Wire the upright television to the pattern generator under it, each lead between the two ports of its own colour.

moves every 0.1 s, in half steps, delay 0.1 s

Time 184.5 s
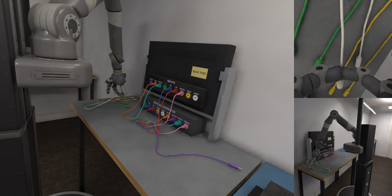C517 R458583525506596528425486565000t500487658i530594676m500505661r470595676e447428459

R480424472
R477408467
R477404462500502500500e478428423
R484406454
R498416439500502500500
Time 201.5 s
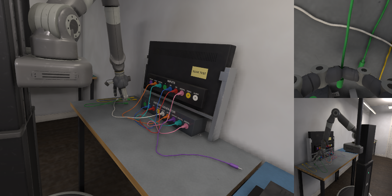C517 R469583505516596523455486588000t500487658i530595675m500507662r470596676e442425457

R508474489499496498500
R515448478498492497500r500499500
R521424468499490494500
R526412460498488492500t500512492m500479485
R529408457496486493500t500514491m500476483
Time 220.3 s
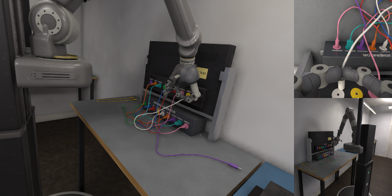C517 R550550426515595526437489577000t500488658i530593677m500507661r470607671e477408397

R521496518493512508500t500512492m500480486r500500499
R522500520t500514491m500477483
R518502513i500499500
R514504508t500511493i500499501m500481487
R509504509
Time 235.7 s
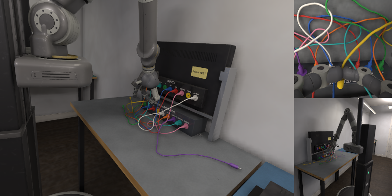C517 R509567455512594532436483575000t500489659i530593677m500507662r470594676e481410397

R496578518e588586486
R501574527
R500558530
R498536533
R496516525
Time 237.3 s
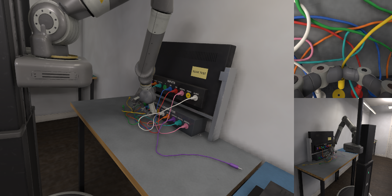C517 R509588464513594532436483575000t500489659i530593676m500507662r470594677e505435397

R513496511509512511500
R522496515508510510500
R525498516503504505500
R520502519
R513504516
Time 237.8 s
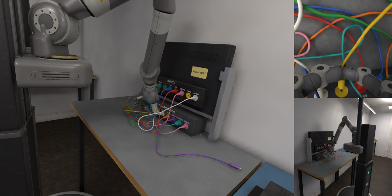C517 R513587467509593536442476578000t500489659i530595677m500507662r470594676e505435397

R511502508
R508502507
R509500509501500497500m500480486
R512498509503500496500t500514490m500476483r500501500
R513498507503500496500t500517488m500473480
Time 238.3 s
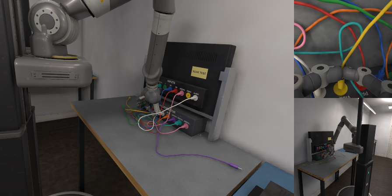C517 R515588470509593536442476578000t500489659i530595677m500507662r470594676e504435400

Rt500519487m500470477
Rt500521485m500468473
Rt500522483m500465470
Rm500465469
Rt500522483r500499500
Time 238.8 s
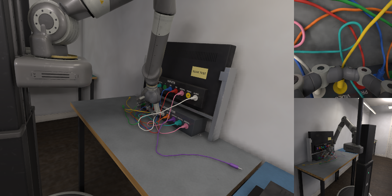C517 R516588470510592537442476577000t500489659i530595677m500507662r470595676e505436399

R513500507503500496500
R517500511505500493500e521526463
R524498514505500493500e518524470
R528498517503500494500e506510494
R522498515e499502507
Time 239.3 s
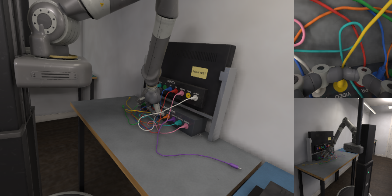C517 R517588470513591539441475577000t500489659i530595677m500507662r470594676e508440393

Rm500465470e499498507
hold
R521498518
hold
hold
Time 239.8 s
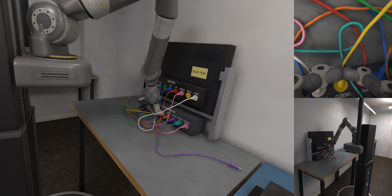C517 R517588470513591539441475577000t500489659i530595677m500507662r470594676e508440393

R514498513
R506498506
R501498502
R496500497
R495500496
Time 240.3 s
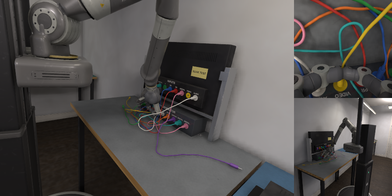C517 R516588470514591540441476577000t500489659i530595677m500507662r470594676e509441391

hold
Rt500519486i500497501m500469475r500498501
Rt500516488i500496501m500473480r500496502
Rt500517488i500497501r500498501
Rt500513490i500505498m500477483r500504498
Rt500504495i500517491m500492492r500519490
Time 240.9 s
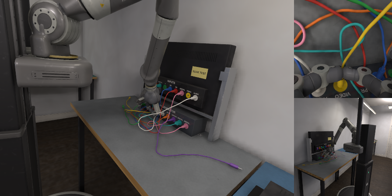C517 R516588470514591540440476577000t500489659i530592677m500507662r470592677e509441391

Rt500494499i500527485m500506497r500521488
Rt500492499i500522486m500510498r500523486
Rt500492499i500516489m500511499r500518487
Rt500493500i500505496m500507501r500512491
Rt500494500m500502500
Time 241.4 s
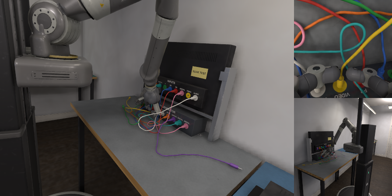C517 R516588470514591540440476577011t500482657i530618663m500516659r470621660e509441391

Ri500505496m500500501
Ri500504496e496494509
Rt500497501e489484525
R502500499t500498502i500503497e485480531
Ri500505496e485482531
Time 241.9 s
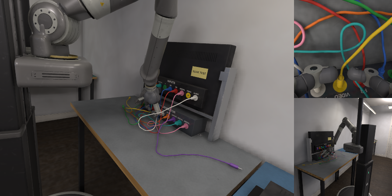C517 R516588470514591540440476577014t500479657i530621660m500517660r470625657e508439394

Ri500503497e487484530
Rt500499502i500503497e486486528
Ri500501499e485486527
Re487488526
Rt500499501e489488525
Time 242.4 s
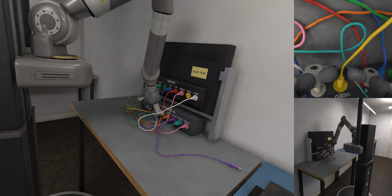C517 R516588470514591540440476577014t500480658i530625657m500517660r470625657e504435402

Rt500500501e488490523
Re488492523
Re488492523
Rt500499500e488492523
Re488492523
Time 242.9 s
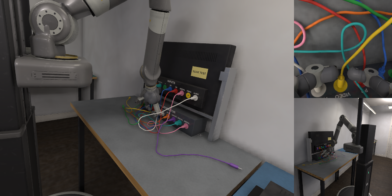C517 R516588470514591539441476577013t500481659i530625657m500517660r470625657e500432408

Re488492523
Rt500499500e487492526
Re485494527
Re483494528
Rt500499500e482494530
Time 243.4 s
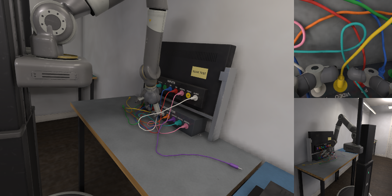C517 R516588470514591540441476577013t500481658i530625657m500517660r470625657e497430415

Re481494531
Re478494535
Rt500499500e477496538
R500498500e480496529
Re489498513
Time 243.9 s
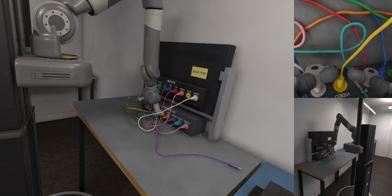C517 R516588470514591540441476577013t500481658i530625657m500517660r470625657e491429424

R496490493
R487472480
R474452469t500500499
R460438461496500497500t500501500e447438474
R462426464488500495500e414426488
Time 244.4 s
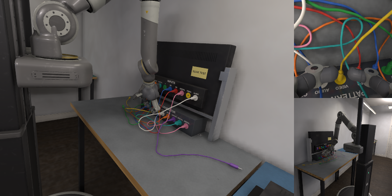C517 R511578463515591539440477577013t500480658i530625657m500517660r470625657e483419421

R471412480480500488500e386420492
R479402491472500483500
R482398492470500482500
R484400493469500481500
R486402496469500481500e401460461
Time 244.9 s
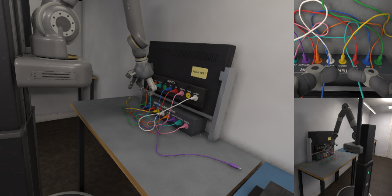C517 R505552459529594518439504579013t500481658i530625657m500517660r470625657e450400416

R487408498470502482500
R494428497477502488500
R497458499486500492500
R499484503
R501496502
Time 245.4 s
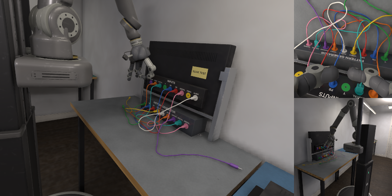C517 R503536458539592502440523577013t500481658i530625657m500517660r470625657e439395408

hold
hold
R482508521501492502500t500497500m500502500
R462516544503482505500
R448520559505474509500
R443524566506468510500t500499500
